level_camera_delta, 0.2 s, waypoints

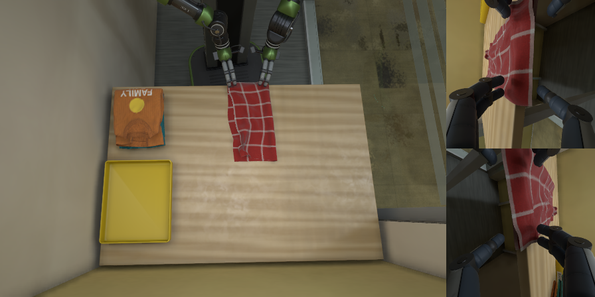R 47 1095 538, 25 48 -84, 1 -87 -50, 53, tips 0 -35 146, 12 35 147, -12 35 147. L 175 1093 539, -23 48 -84, -1 87 50, 53, tips 0 36 145, 12 -35 147, -12 -34 147. Base. Camera 1093, 1 97 22, 100 -1 0

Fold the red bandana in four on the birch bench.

R501511488500500500499t500500500i500500500m500500500 L500511488500500500499t500500500i500500500m500500500 B500500500
